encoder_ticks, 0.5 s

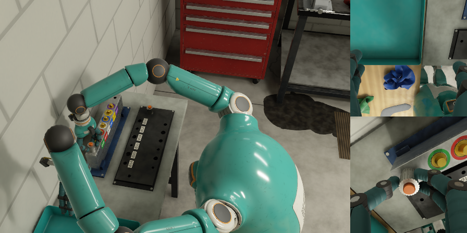R joints 138 31 -120 59 137 -78 154, 592 -41 129, -2 -1 -100, -39 -92 1, 21, tips 0 -21 145, 12 15 146, -12 20 147. L joints 138 74 -79 84 -62 115 -44, 469 257 335, 0 0 -100, 0 -100 0, 126, tips 0 75 145, 12 -74 147, -12 -74 147. Torso joints 427. Base. Camera 42 757 1305, 17 -65 -74, -97 -24 -1
3620,2404,686,2718,3609,1165,3796,21,0,-21,145,12,15,146,-12,20,147,3616,2892,1153,3007,1342,3351,1551,126,0,75,145,12,-74,147,-12,-74,147,427,0,0,2048

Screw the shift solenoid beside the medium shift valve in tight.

3632,2408,697,2707,3610,1138,3785,37,0,-28,145,12,27,147,-12,26,147,3616,2892,1153,3007,1342,3351,1552,126,0,75,145,12,-74,147,-12,-74,147,427,0,0,2048
